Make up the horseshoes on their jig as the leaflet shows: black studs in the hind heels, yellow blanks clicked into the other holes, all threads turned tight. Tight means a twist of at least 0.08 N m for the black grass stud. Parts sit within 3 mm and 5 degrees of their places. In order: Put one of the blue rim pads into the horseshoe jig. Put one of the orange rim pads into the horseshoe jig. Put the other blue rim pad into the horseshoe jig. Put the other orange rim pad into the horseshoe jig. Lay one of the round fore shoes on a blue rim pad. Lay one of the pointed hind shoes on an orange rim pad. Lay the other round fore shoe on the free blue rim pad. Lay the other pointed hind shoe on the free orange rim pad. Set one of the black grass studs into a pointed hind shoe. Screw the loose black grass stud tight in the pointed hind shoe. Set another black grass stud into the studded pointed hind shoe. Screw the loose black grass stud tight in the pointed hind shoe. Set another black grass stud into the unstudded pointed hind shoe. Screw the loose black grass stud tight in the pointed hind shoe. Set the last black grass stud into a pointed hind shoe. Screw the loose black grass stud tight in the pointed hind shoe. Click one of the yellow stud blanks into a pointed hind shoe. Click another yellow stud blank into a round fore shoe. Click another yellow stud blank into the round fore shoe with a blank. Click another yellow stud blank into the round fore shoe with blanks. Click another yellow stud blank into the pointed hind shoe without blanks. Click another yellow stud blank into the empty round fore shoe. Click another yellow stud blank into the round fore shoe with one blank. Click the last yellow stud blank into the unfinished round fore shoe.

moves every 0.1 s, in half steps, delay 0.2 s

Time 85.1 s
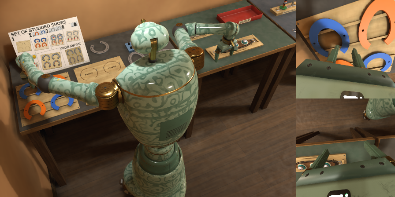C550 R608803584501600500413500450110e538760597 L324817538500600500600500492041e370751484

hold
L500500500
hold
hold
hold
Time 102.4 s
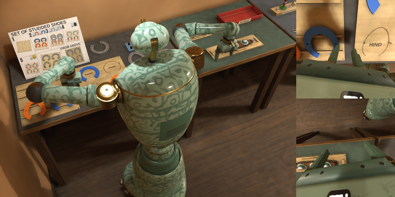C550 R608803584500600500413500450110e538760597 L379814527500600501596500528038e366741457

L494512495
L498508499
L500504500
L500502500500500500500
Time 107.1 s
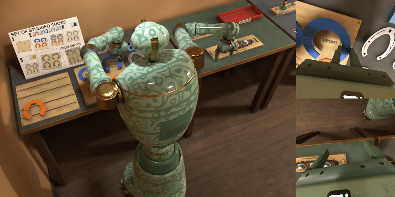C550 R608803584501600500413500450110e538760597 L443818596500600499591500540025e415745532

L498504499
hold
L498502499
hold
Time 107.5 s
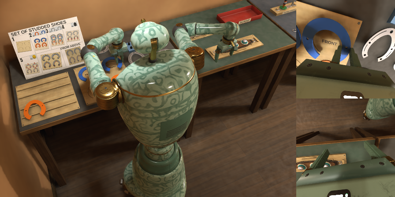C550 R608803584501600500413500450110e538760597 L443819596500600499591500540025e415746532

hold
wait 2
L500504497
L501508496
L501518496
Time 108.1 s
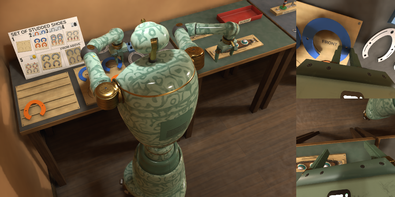C550 R608803584501600500413500450110e538760597 L443820596500600499592500540025e415746532

L500524497
L500520497
L501512498
hold
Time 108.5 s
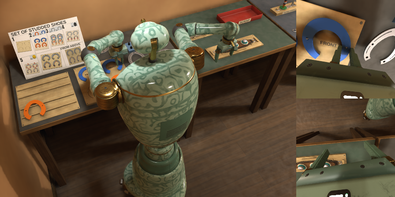C550 R608803584501600500413500450110e538760597 L443824595500600499591500540025e415749532

hold
hold
L501498498500500500513
hold
hold
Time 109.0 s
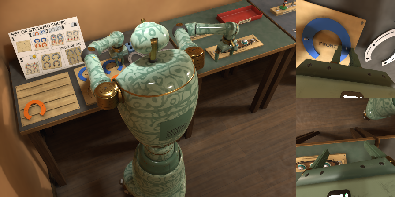C550 R608803584501600500413500450110e538760597 L443825595500600499591500540025e415750532

L498498499
L498494499
L498484499
L492468494e486470495
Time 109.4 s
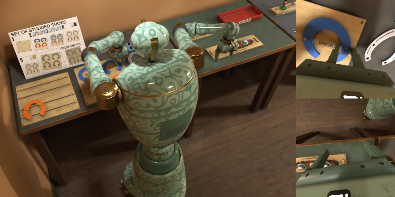C550 R608803584501600500413500450110e538760597 L443824595500600499591500540038e415749532

L479450482
L455452464
L428470443500498500500
L409488429500496500500
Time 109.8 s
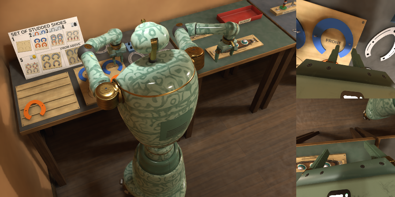C550 R608803584500600500413500450110e538760597 L436815590500600500591500541038e408741529

L402494421
L398498416
L397500417500496500500
L397500417
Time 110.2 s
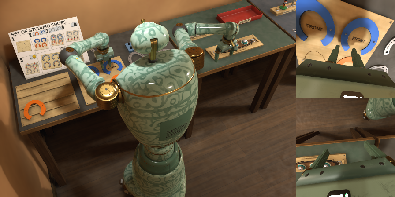C550 R608803584500600500413500450110e538760597 L415814573500600500591500542038e388737513

L397500417497498500500
L395500416497496500500
L395500416e455498401
L395500416499498502500
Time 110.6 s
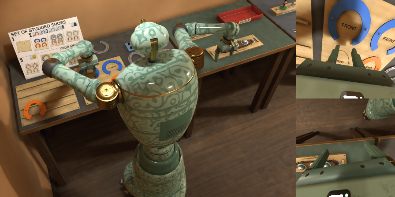C550 R608803584500600500413500450110e538760597 L396814557500600500589500545038e374737492

L397500417499498502500
L397500417500496500500
L397500417500496500500
L399500419
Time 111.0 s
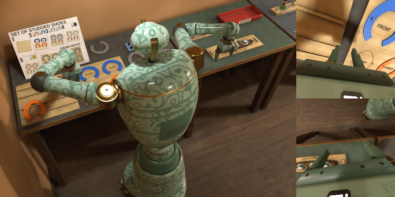C550 R608803584500600500413500450110e538760597 L374814539500600501589500546038e367739470

L399500419499498502500
L399500419499496502500
L399500421499496502500
L410500430
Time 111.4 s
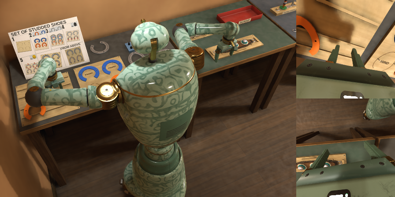C550 R608803584500600500413500450110e538760597 L352814521500600501588499548038e367742452

L429500444499498502500
L455504464
L479512484e501498496
L494514495e499496504
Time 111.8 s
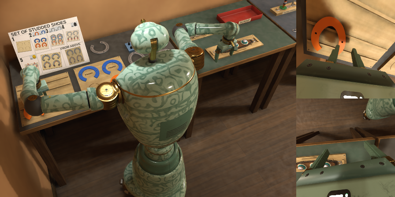C550 R608803584501600500413500450110e538760597 L337815508500600500587500550038e368744445

L500508500
L500504500
hold
L500500500
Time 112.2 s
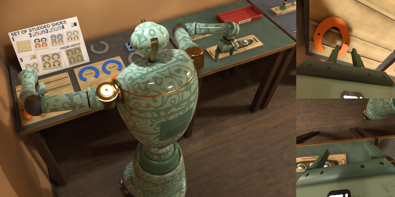C550 R608803584501600500413500450110e538760597 L336817508500600500587500550038e368744445

hold
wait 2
L501506498
L504514498501500498500
L504526498
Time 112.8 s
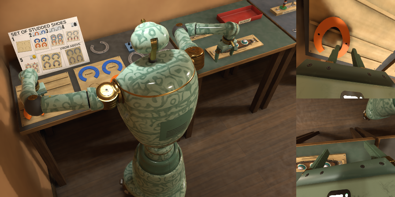C550 R608803584501600500413500450110e538760597 L336818508500600500587500550038e368744445

L501534498
L500530500
L501518498
L501506498
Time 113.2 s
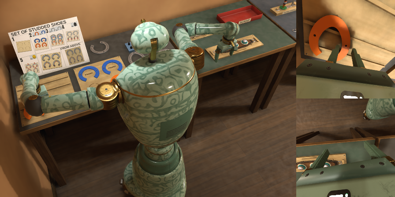C550 R608803584501600500413500450110e538760597 L337824508500600500587499550038e367746446

hold
L500500500
hold
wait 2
L500498500500500500480
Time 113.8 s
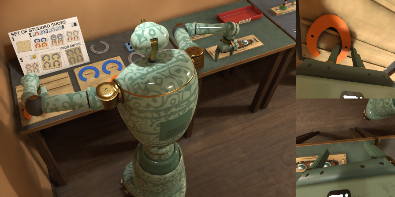C550 R608803584501600500413500450110e538760597 L337825508500600500587499550038e367746447

hold
hold
hold
L501494498500500500492
L501484498
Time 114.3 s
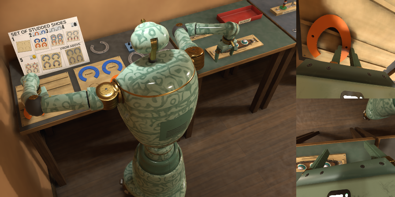C550 R608803584501600500413500450110e538760597 L337825508500600500587499550025e367746447

L510470503
L526454509
L550454520
L579470532
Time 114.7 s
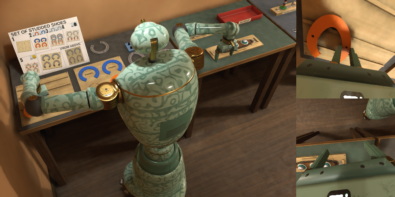C550 R608803584501600500413500450110e538760597 L339819509500600501587499550025e368744445

L602488541
L614496545e496488529
L616498545e496484539
L618498546
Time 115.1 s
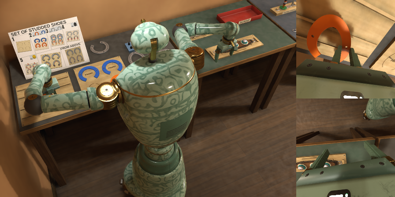C550 R608803584501600500413500450110e538760597 L359815517500600500587500550025e367742447

L618500546
L618502549
L618500549
L620498547
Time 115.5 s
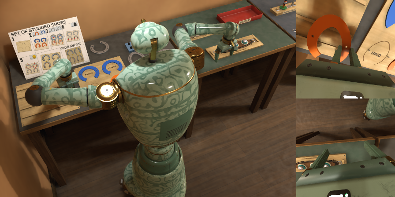C550 R608803584501600500413500450110e538760597 L387815530500600500587500550025e366740461

L618500546e518484599
L615500547e527480603
L600500540
L579502532
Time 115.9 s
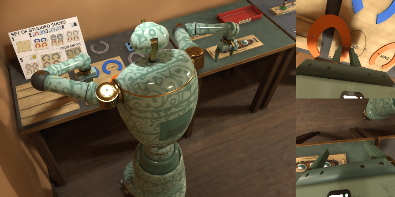C550 R608803584501600500413500450110e538760597 L409815539500600500587500550025e370736482

L552508521
L524512511
L508512503
L501510498
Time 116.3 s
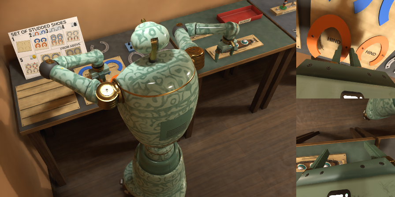C550 R608803584501600500413500450110e538760597 L421816544500600500587499550025e375736494

L501506498
L500504500
hold
hold
